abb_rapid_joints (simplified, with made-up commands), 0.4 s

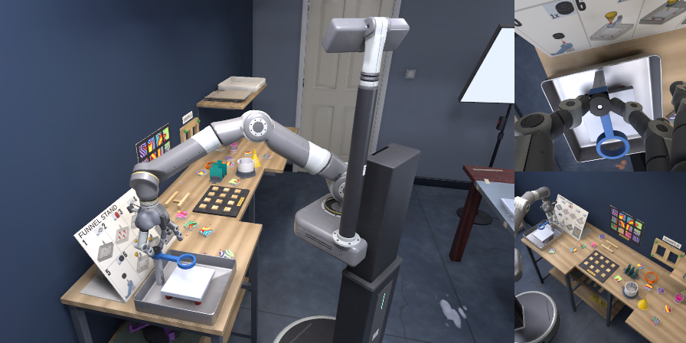R joints -45 51 18 68 -37 75 117, 451 565 172, 0 0 -100, 28 -96 0, 23, tips 0 -25 175, 30 101 174, 0 22 177, -30 95 177. Torso joints 815. Base. Camera -509 1016 951, 64 -64 -43, -70 -71 1
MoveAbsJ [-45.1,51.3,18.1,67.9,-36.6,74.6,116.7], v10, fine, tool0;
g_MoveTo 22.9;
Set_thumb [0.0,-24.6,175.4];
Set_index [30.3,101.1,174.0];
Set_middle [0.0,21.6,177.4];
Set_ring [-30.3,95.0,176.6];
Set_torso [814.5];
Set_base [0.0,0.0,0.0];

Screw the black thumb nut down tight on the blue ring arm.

MoveAbsJ [-46.2,50.7,16.2,68.4,-34.6,73.6,126.2], v20, fine, tool0;
g_MoveTo 8.0;
Set_thumb [0.0,-9.0,169.4];
Set_index [30.3,100.7,174.2];
Set_middle [0.0,-1.3,167.5];
Set_ring [-30.3,94.9,176.7];
